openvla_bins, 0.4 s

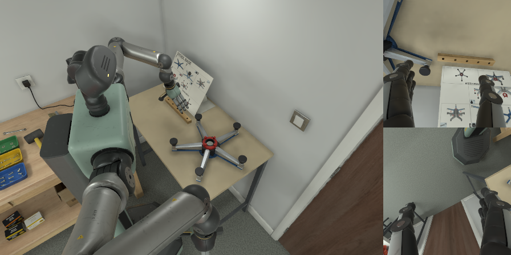R 35 390 776, 0 67 74, -13 -74 66, 126, tips 0 -75 145, 23 74 147, 0 74 147, -23 74 147. L -91 -157 1429, 18 50 85, -63 -61 49, 126, tips 0 75 145, 23 -74 147, 0 -74 147, -23 -74 147. Base. Camera 1165, -1 -67 -74

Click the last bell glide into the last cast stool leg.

128 128 128 128 128 128 255 128 128 128 128 128 128 128 128 128 128 128 128 119 125 125 131 129 127 255 128 128 128 128 128 128 128 128 128 128 128 128 128 128 128
